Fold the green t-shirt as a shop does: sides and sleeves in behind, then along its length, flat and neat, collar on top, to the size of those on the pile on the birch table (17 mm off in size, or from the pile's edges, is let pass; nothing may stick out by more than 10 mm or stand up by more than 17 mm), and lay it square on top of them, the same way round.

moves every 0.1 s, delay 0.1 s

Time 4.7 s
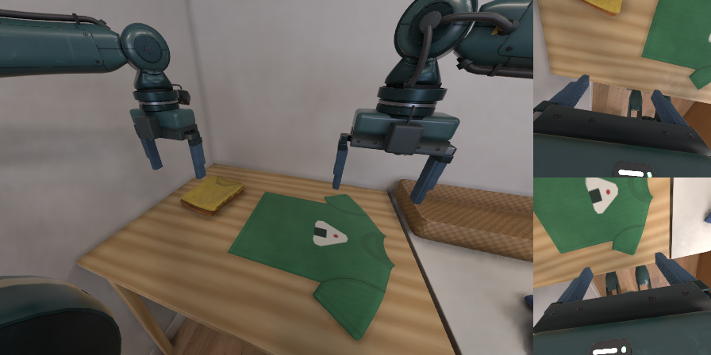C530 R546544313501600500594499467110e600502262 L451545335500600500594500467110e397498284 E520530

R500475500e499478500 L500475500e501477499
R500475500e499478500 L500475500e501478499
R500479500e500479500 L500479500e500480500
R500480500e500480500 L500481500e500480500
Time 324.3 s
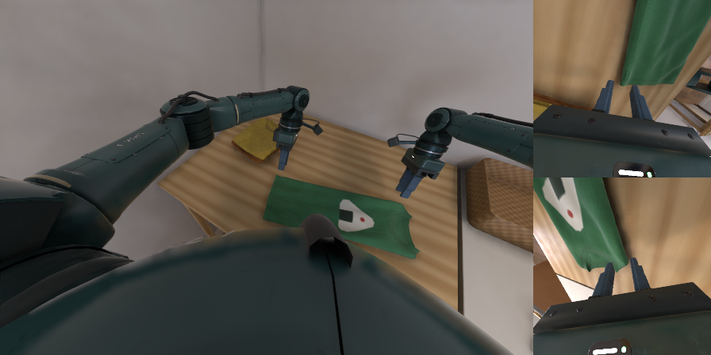C553 R604616326488592462528540587029e616540275 L514614351489594467471465411030e461553324 E514553

R501481503513500496504 L503482502512500496505
R500482500511500497500 L504483500511500496500e481487504
R499484498510500497503 L505484498509500496500
R499487497508500497500 L504487498507500497500
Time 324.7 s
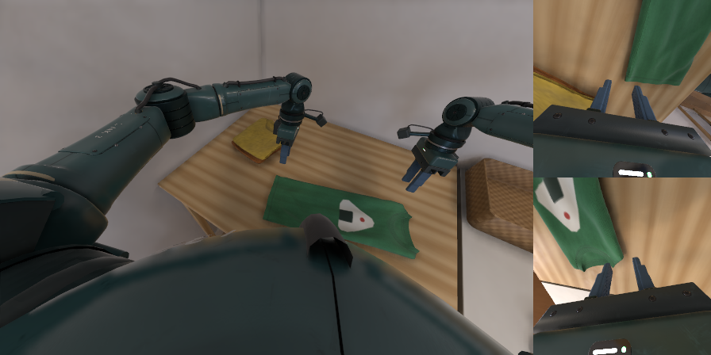C553 R605608327494598481530520593037e623533266 L515607353494599485470484406038e452547326 E514553

R499490497506500498500 L504490498506500498500
hold
R500499500501500500500 L501498499501500499503
R500500500
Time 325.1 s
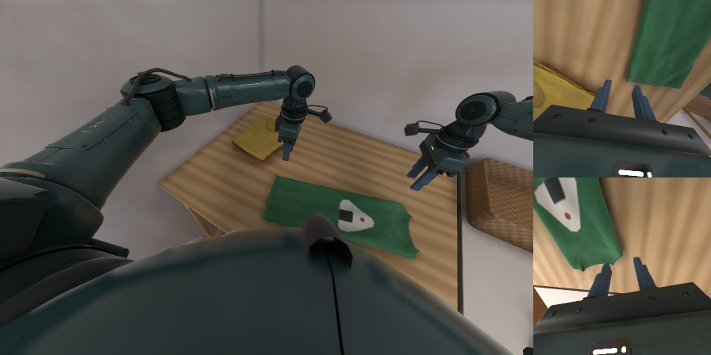C553 R605603326497599490530510595040e626531261 L517602352497600494469493405038e449545327 E514553

hold
hold
L500501500
hold
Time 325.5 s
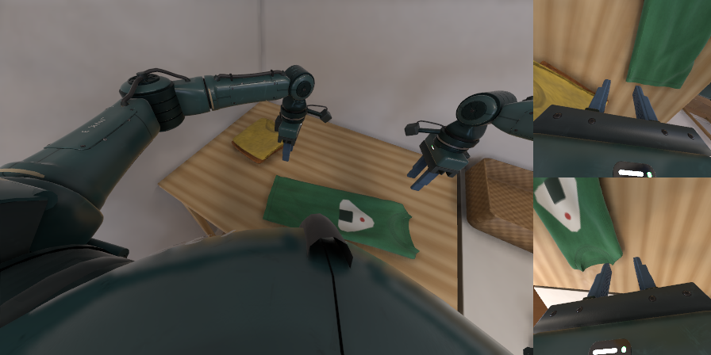C553 R605603326497599490530510595040e626531261 L517602352498600494469493405041e448545326 E514553

hold
hold
R497500497501503500500 L502500499500503500500
R494500494502506500504 L505500497500506500503
R494500492502507501500 L506500496500507500500
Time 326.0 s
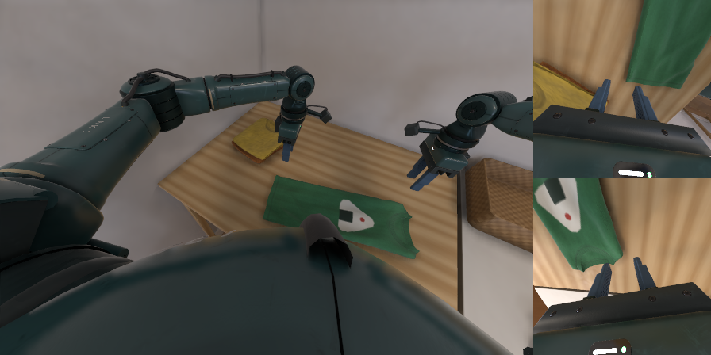C553 R604603326497599490531510595040e627531260 L517602352498600494469493405041e449545326 E514553

R492500491502508501500 L507500495500508500504
R490500490503509501500 L508500495500509500500
R489500490504510501505 L509500494500510499503
R489501490504512501500e505497487 L510501493500511499500
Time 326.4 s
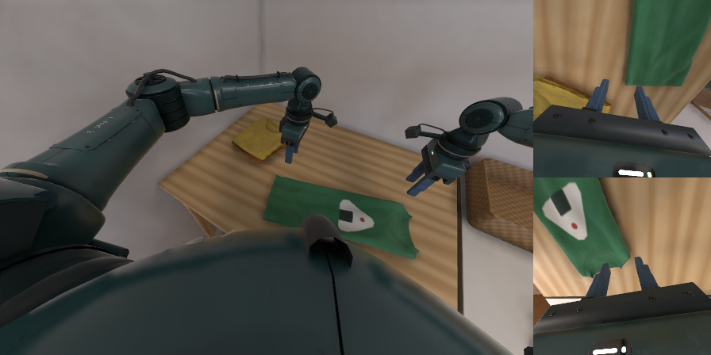C553 R600603322495600495543507590044e629531255 L520602350497600494456493410046e451545326 E514553

R487501489504512501503 L511501493501513499503
R485500489504513501500 L512501493501514500500
R484501488504514502503 L512501492500514500503
R483501489505514502500 L513502492500514499500
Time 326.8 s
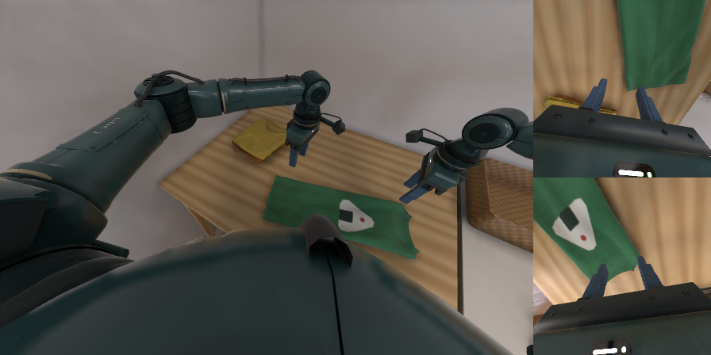C553 R595604317493600503559502581052e631530249 L525603347497600495440494420052e455545326 E514553

R483501489505515502504 L513502491500515499504
R482501489505516501500 L514502490501516499500
R481502489505516501504 L515503490501516499504e511498498
R481502490505516502500 L515503490500516499500
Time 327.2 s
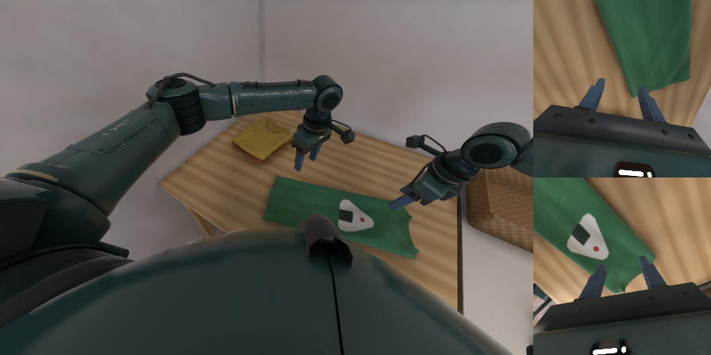C553 R587604312492599513576497565059e633531244 L531603343497600496423495436059e460546325 E514553

R480502491505517502504 L515502490500516499504
R479502492505517502500 L515503490500517499500
R479503493506517502503e498500506 L515504490501517499503
R477505493506517501500 L516506488501517499500
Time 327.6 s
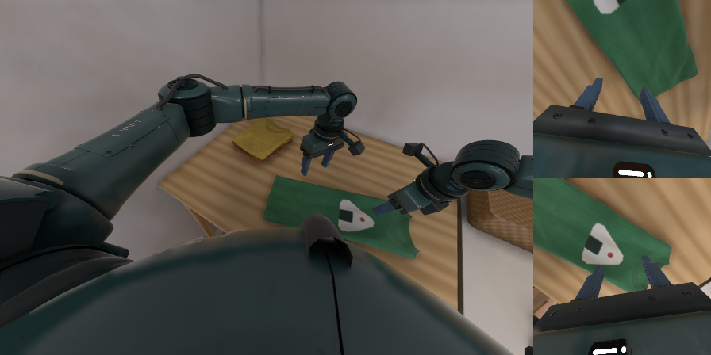C553 R579605308494597523590495544067e634532243 L537605339497600497410496458067e466546324 E514553

R474506494505517501503 L517507487500517499503
R473508496505517502500 L516508487500516499500
R473509497505516502503 L515508486500515499503
R474510498505516501500 L514509486501515499500
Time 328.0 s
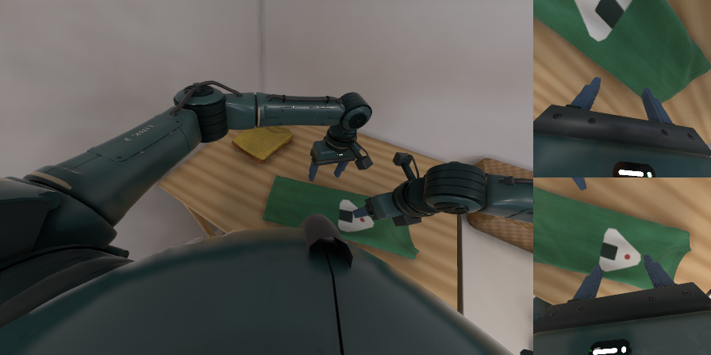C553 R567608305499595532598495519073e631534251 L545608333498600498402498482073e472547322 E514553

R476511499505516501500 L513510488501515499500
R479511501505515502500 L512510489500515499500
R483510502505513502504 L510510491500514499504
R487510503504512501500 L508510492500512499500
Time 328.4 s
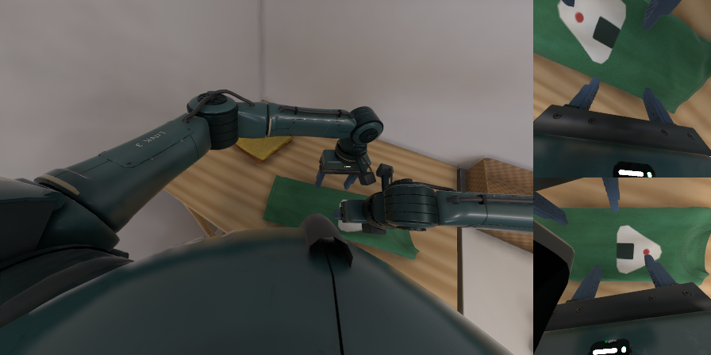C553 R557612304505592539600496495076e624541264 L551612328499600499400499505076e477550320 E514553

R491509503504511501500e487511516 L506510493500510499500
R494509504503508501500 L505509495500507500500
R496509504501504500500 L504509496501505500500e506502497
R497509504501503500500 L504509496501504500500e504502497
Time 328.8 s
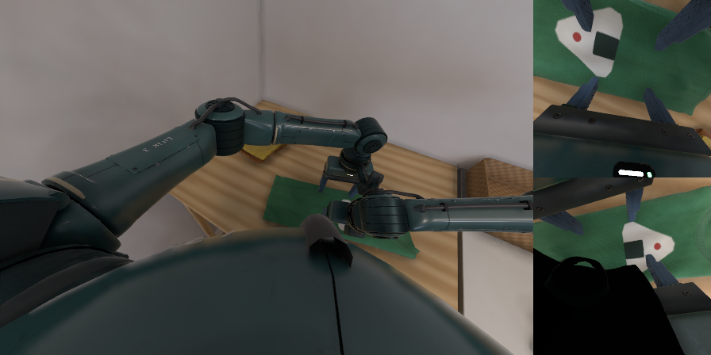C553 R552616306510590543598499479080e619546271 L554616325499600499402499520080e480552318 E514553

R498509503501503500500 L503509497500503500500e503504497
R499508503501502500500 L502509498500502500500e502503498
R500506503501502500500 L501507499500502499500
R500503502
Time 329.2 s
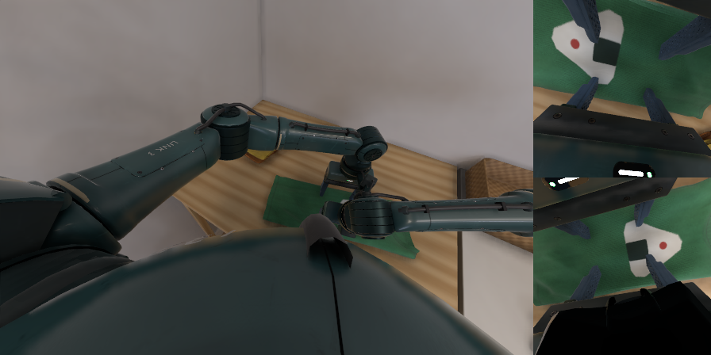C553 R551620307512589544597499475080e616549273 L555620324499600500403499525080e482553317 E514553

L500501500
hold
hold
R499505499 L500504500
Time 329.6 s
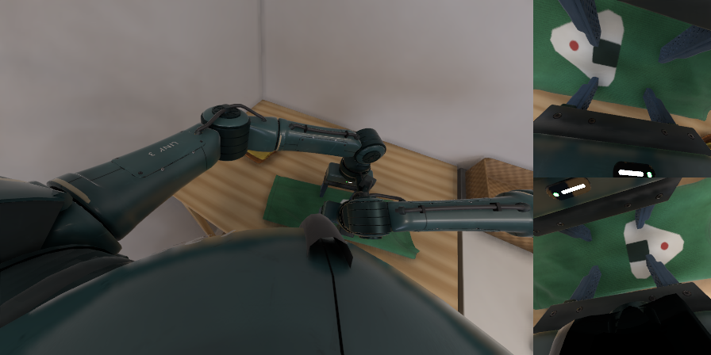C553 R551621308512589544597500474080e616550273 L555621324500600500404500526080e481553317 E514553

R499510498 L500508500
R499511498500500501500 L500510500
R499510498 L500509499
R500506499 L500505499
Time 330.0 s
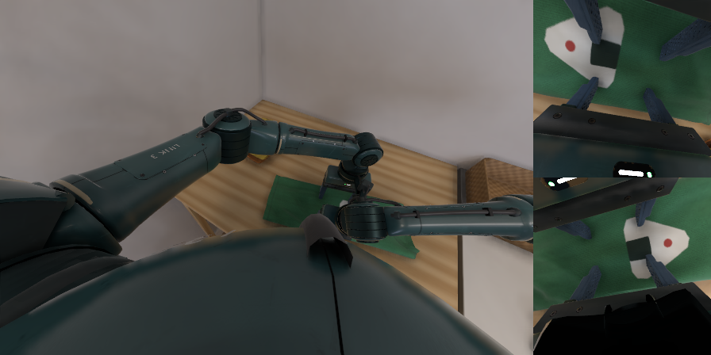C553 R551624307511589544597500474080e616552273 L555624324500600500404500526080e482555316 E514553

R500502500
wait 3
L500501500
R500501500 L500502500
R500502501 L500503500
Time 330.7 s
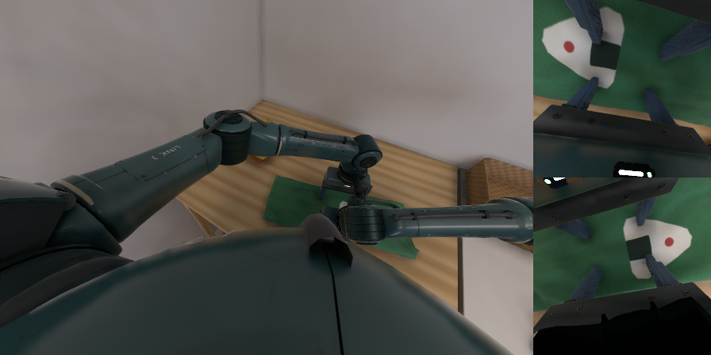C553 R551626307511589544597500474080e616553273 L555625324500600500404500526080e482556316 E514553

R500503501 L500504500
R500503501 L500504500
R501503501 L500503500
L500503500
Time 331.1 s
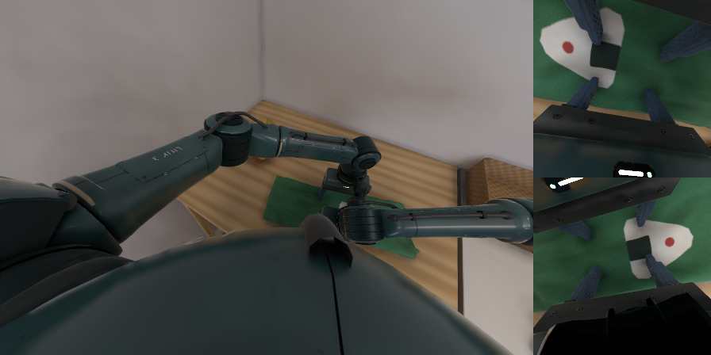C553 R551626307511589544597500474080e615553273 L555626324500600500404500526080e482556316 E514553

R501503501
L499503500
L499503500500499501500
hold
L500504500
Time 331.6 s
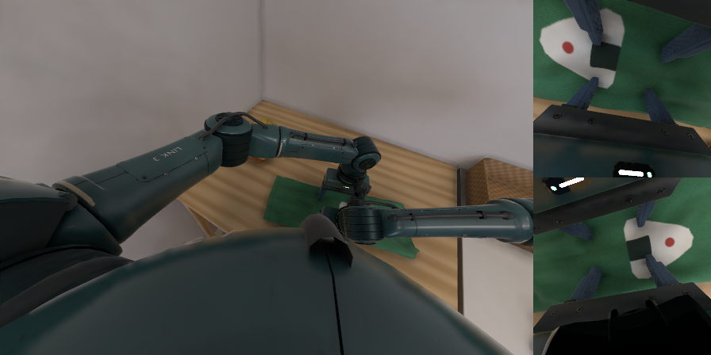C553 R551626307511589544597500474080e616554273 L555626324500600500403500526080e482557316 E514553

hold
hold
R501502501500500500493 L499504500500500500493
L499503500
R500503501 L499503501500500501500
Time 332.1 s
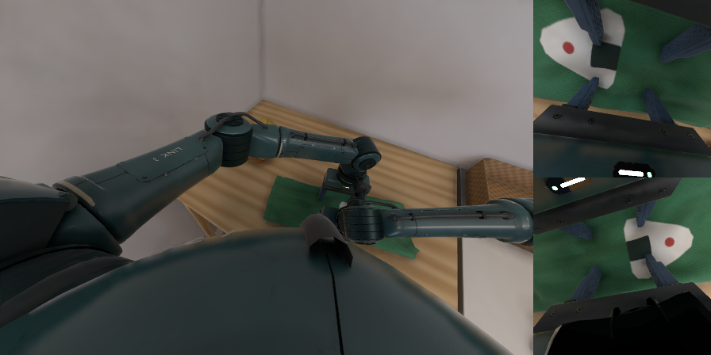C553 R551626308512589544597500474078e616554273 L555626324500600500403500526074e482557316 E514553

hold
R501503501499500500495 L500504500500500501495
hold
L499503500
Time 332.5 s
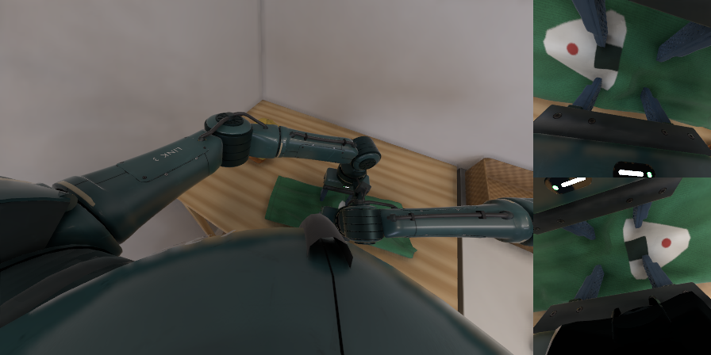C553 R551626308512589544597500474068e615554273 L556626324500600500403500526069e482557316 E514553

hold
R501503500500500500494 L499503500500500500494
L499504500
L499504500500500501500
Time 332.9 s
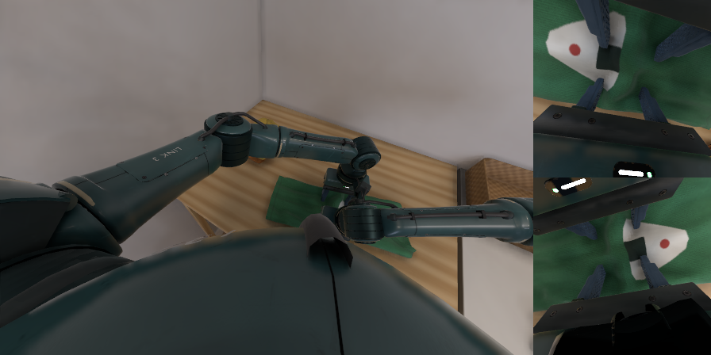C553 R551626308512589544597500474063e615554273 L555626324501600500403500526063e482557316 E514553

hold
R500503500499501500495 L499503500500500501495
hold
hold
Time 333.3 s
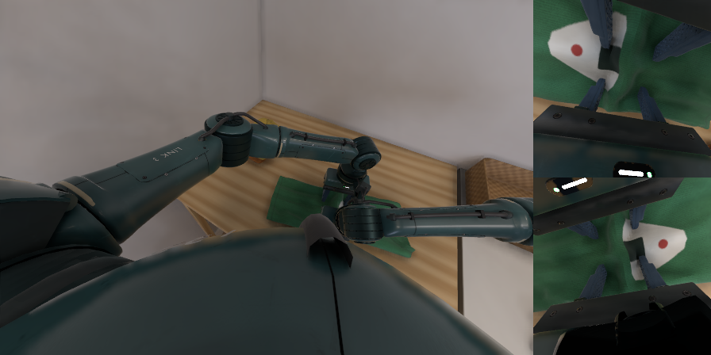C553 R551626308512589544596500474058e615554273 L555626324500600500403500526058e482557316 E514553

R501503500
R501504500500500500494 L499504500500500501494
hold
R501503500
hold
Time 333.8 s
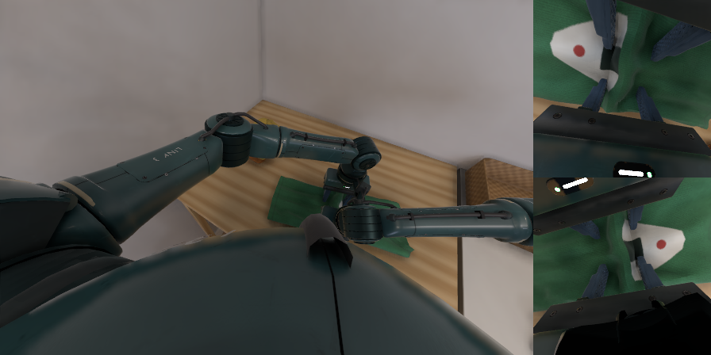C553 R551627308512589544596500474053e615554273 L555626324500600500403500526053e482557316 E514553

R501503500499500500495 L499503500500500500494
hold
L499504500500500501500
R501504500
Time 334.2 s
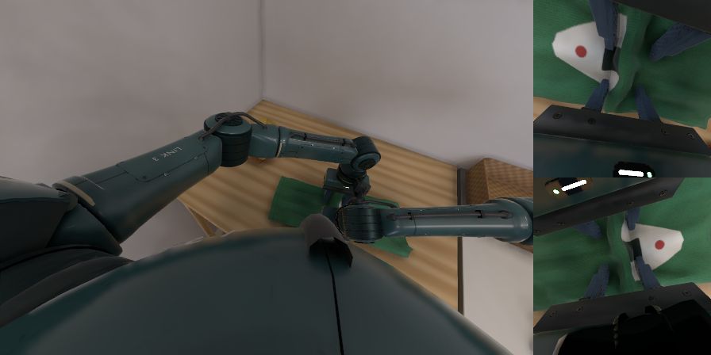C553 R551626308512589544597500474048e615554273 L555626324501600500403500526047e482557316 E514553

R501504500500500500493 L499503500500500501495
hold
hold
L499504500
R501503500499500500495 L499504500500500501494
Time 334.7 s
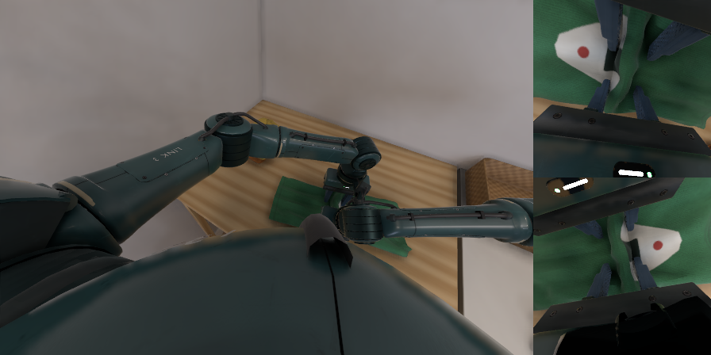C553 R551626308512589545597500474041e615554273 L555626324500600500403500526042e482557316 E514553

hold
hold
hold
R501504500499500500494 L499504501500500500494
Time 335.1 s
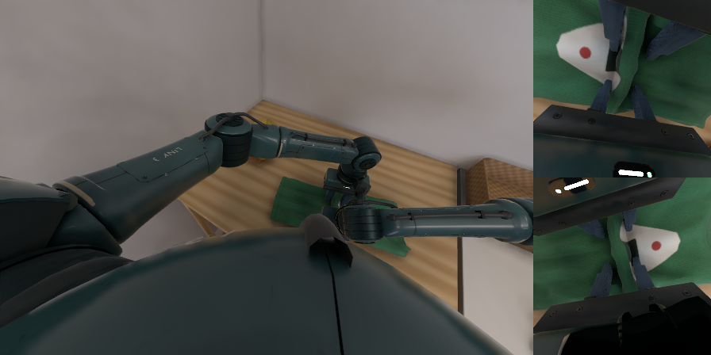C553 R551626308512589544597500474037e615554273 L555626324500600500403500526037e482557316 E514553

hold
L499503500500500501500
hold
R501503499499500500494 L499504500500500501495
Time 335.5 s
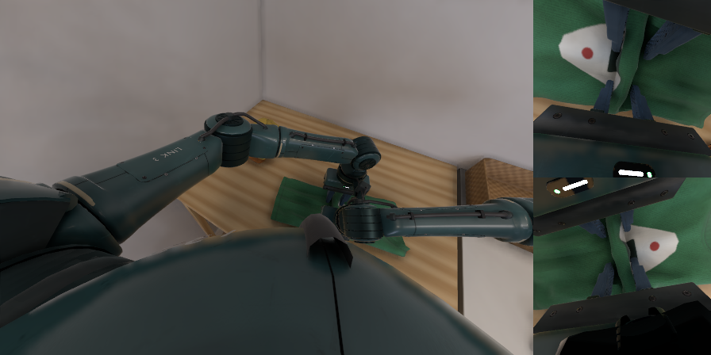C553 R551627308512589544597500474032e615554273 L556626324500600500403500526031e482557316 E514553

hold
R501504500500500500495 L499504500500500501494
hold
R501503500499501500493 L499503500500500500494
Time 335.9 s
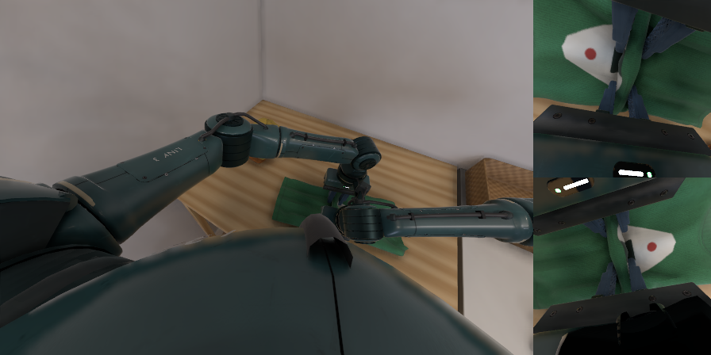C553 R551626308512589545597500474022e615554273 L556626324500600500403500526022e482557316 E514553

hold
R500503500499500500492 L499504501500500501492
R500504500500500500492 L499504500500500501492
R500504500500500501495 L499504500500500501495
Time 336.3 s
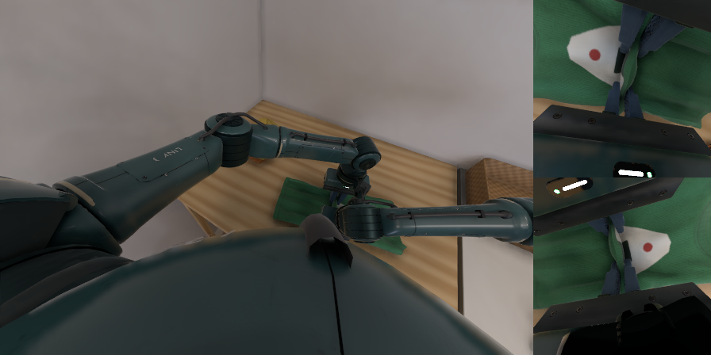C553 R551626308512589544597500474009e615554273 L555626324500600500403500526010e482557316 E514553

R500503500499500501495 L499504500500500500495
R500503500499500500500
hold
hold
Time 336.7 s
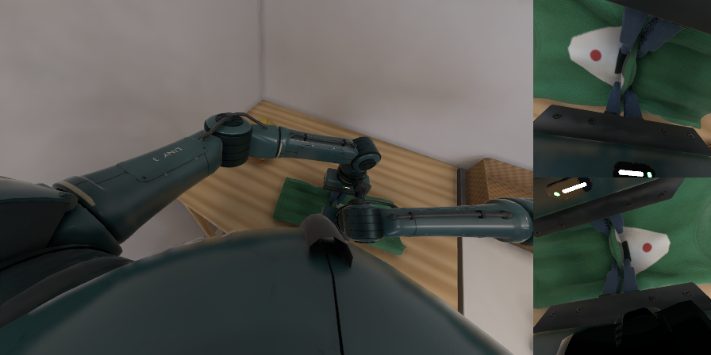C553 R551626308512589544596500474007e615554273 L556626324500600500403500526007e482557316 E514553

R500504500
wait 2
R500500500 L499500501
R500495500 L499495501
R500491501 L499491500
R500488500 L500488500
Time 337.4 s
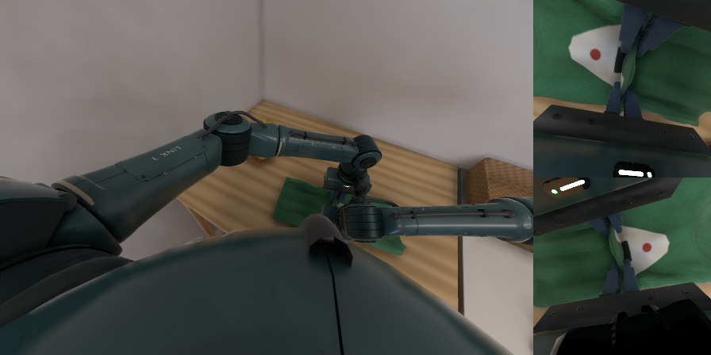C553 R551625308512589544596500474007e615553273 L555625324500600500403500526007e482556316 E514553

R500486500 L500486500
R500484501 L500484500
R500482500 L500482500
R500481499e502488501 L501481500
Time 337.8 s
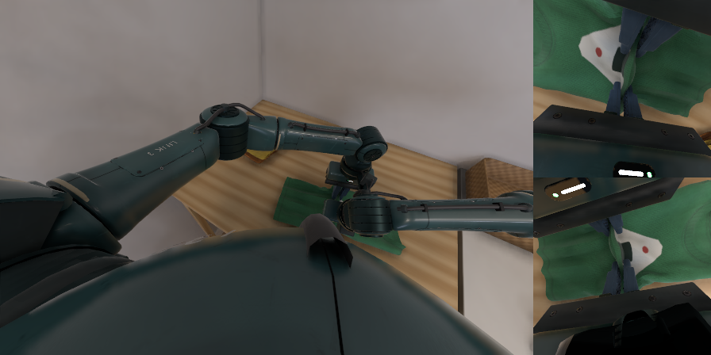C553 R551618308512589544596500474007e616550273 L555618324500600500403500525007e481553317 E514553

R500480500e502487501 L501480500
R500480501e502486501 L500480501
R500479501 L500479500
R500478500 L500478500
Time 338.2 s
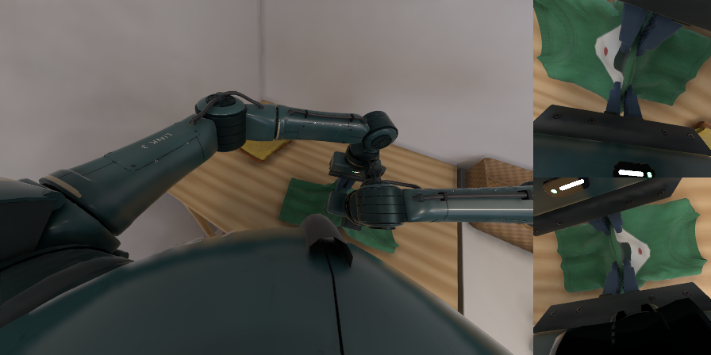C553 R551610308512589544596500474007e617545273 L555610324500600500403500526007e480549318 E514553

R500477500 L500477501
R500477500 L500478500
R500477500 L501477500
R501478501 L501477501
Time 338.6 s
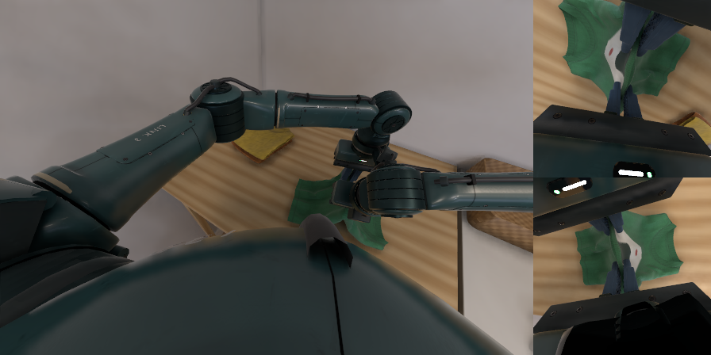C553 R551599308512589544596500474007e618540273 L555600324500600500403500526007e480544319 E514553

R501478501 L501477501e503486500
R500478501 L500478501e502485501
R500479501e501486499 L500479501
R500480502 L500480502
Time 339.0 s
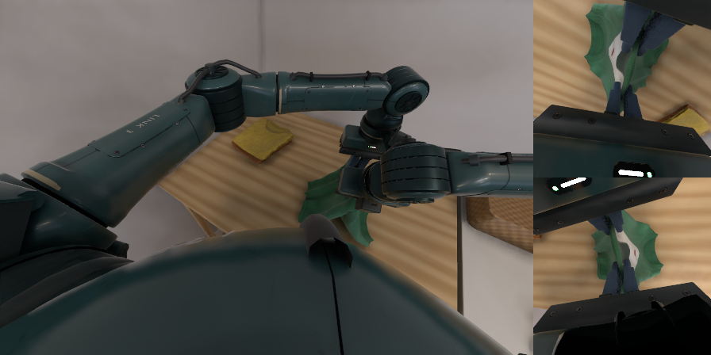C553 R551589308512589544596500473007e619534272 L556589324500600500403500526007e481538320 E514553

R500479503 L501480502
R501483501 L501483502
R501483502 L501484502
R501485502 L501485501
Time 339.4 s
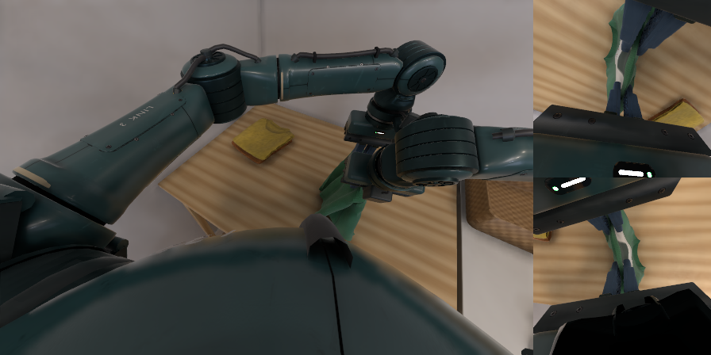C553 R551582309512589543596500474007e619529271 L556582325500600500403500526007e481534319 E514553

R500486502 L501486501
R500488501 L501488502
R500490501 L501490502
R501492501 L500491501
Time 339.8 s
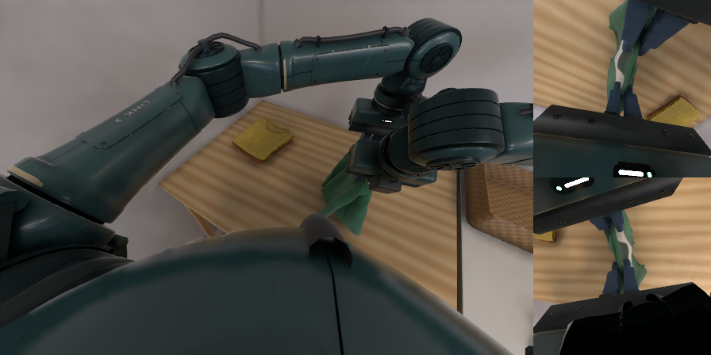C553 R551576310512589544596500473007e619526271 L556576326500600500403500526007e482531319 E514553

R501495501
hold
hold
hold
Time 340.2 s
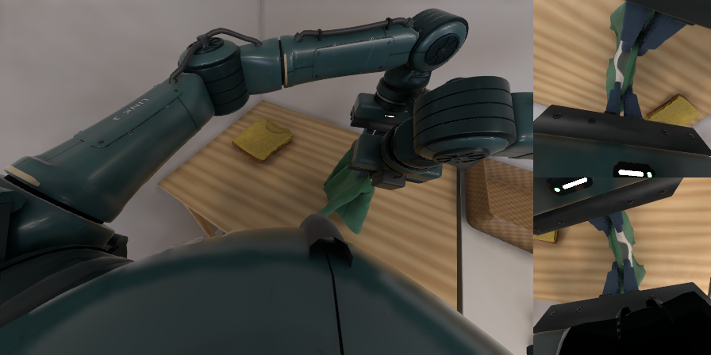C553 R552574310512589543596500473007e619525270 L556574326500600500403500526007e482530319 E514553

hold
hold
hold
hold
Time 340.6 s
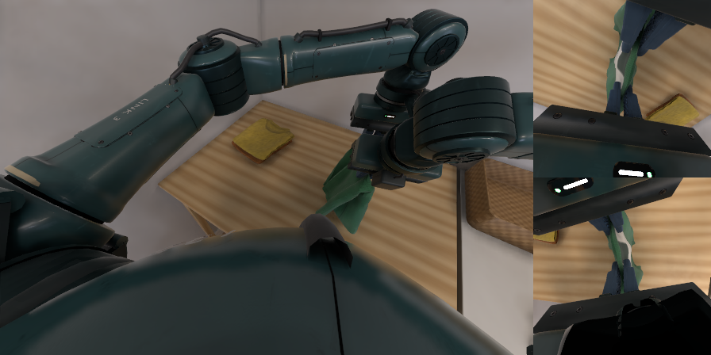C553 R552574310512589544596500473007e619525270 L556574326500600500403500526007e482530319 E514553

hold
hold
hold
hold
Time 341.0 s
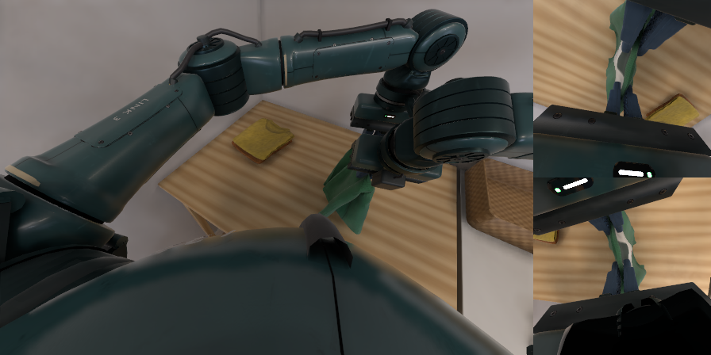C553 R552574310512589544596500473007e619525270 L556574326500600500403500526007e482530319 E514553

hold
hold
hold
hold
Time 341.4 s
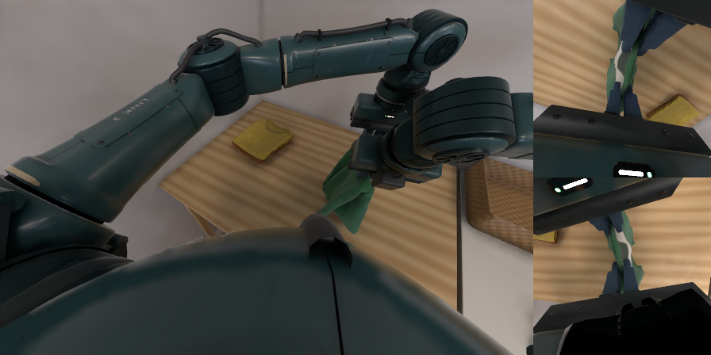C553 R552574310512589543596500473007e619525270 L556574326500600500403500526007e482530319 E514553

hold
hold
hold
hold
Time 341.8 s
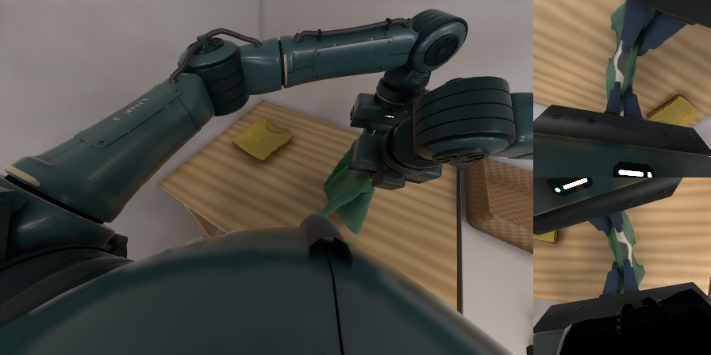C553 R552574310512589543596500473007e619525270 L556574326500600500403500526007e482530319 E514553

hold
hold
hold
R499499501500498500500 L499499502500499500500
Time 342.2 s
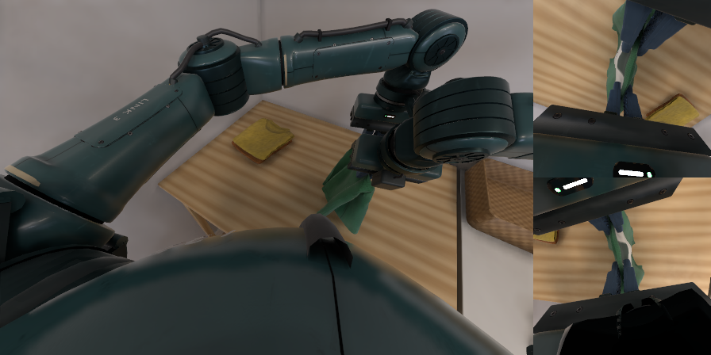C553 R552574310512589544596500473007e619525270 L556574326500600500403500526007e482530319 E514553

R497498503501497499500 L497497504500498499500
R496497505500498498500 L495496506500498498500
R495496507500497498500 L494496507499498498500
R495496508500496498500 L493496509499497497500
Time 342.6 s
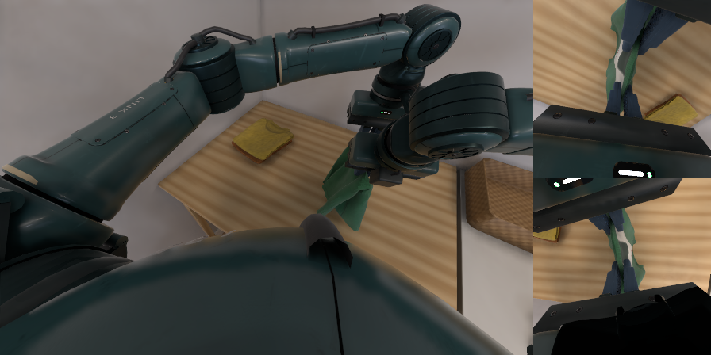C553 R550573311512589544597498477007e618525272 L555573327502600500403502523007e480530319 E514553

R495495509499496497500 L492496510499496497500
R493495511499496496500 L491495511499495497500
R493494512499495496500 L490494512499495496500
R493494513499494496500e489491508 L489494514500494495500
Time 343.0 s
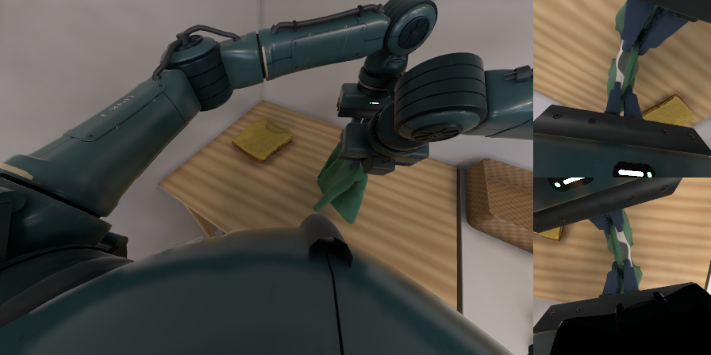C553 R548571316514589544598493483007e615523275 L551571332507600499402507517007e475530322 E514553

R492493515500494495500 L489493516500494495500
R491493516500493494500 L488493517499493495500
R490493518500493494500 L487493518499493494500
R490493519500492494500 L486494520500492494500
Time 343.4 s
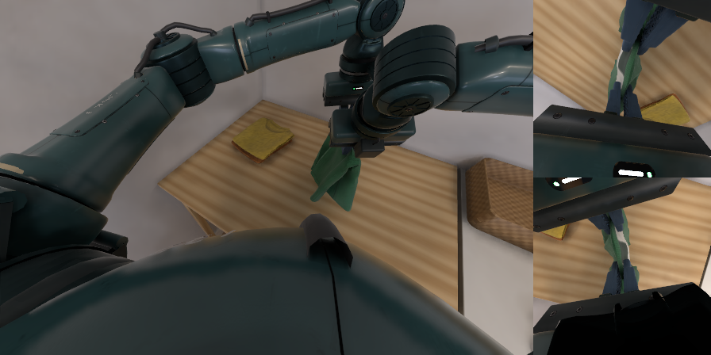C553 R544568322516588545599485493007e609519279 L546568339515599499401515507007e467530324 E514553

R490493520500492494500 L485493522500492494500
R490494522500491493500 L485494523500492493500e476500504
R489495524500491493500 L484495524500491492500
R489495526501490493500 L483495525500490492500
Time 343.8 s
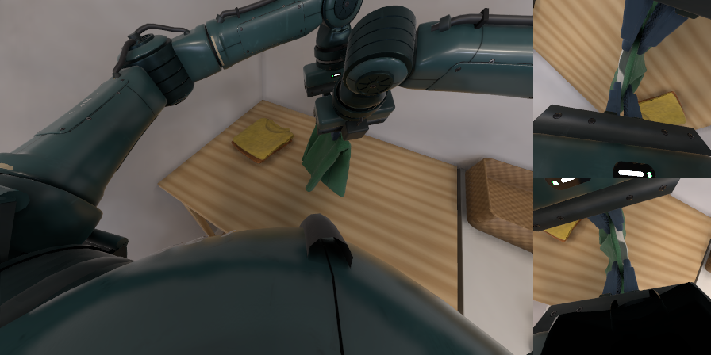C553 R539565332519586547597475505007e602517284 L539565349525597502403525495007e457531326 E514553

R489496527501490492500 L483496526501490492500
R489497528502490491500 L483497528502489492500
R488497531502489491500 L482498530502489492500
R488497534502488491500 L481499533502488491500
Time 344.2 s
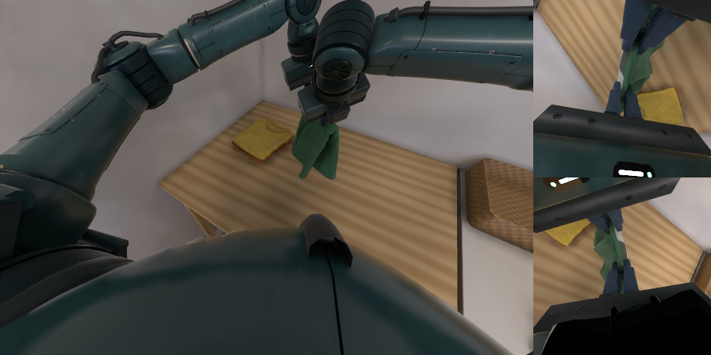C553 R534564344523583552591463519007e594516289 L531563360536593508409537481007e446533327 E514553

R489498536503487491500e480497508 L481499535502487490500
R488499539504486491500e480499508 L481498537503486490500
R488498540505486491500e480501508 L481498537504486491500
R489499540505486491500e480503508 L482499537505487491500
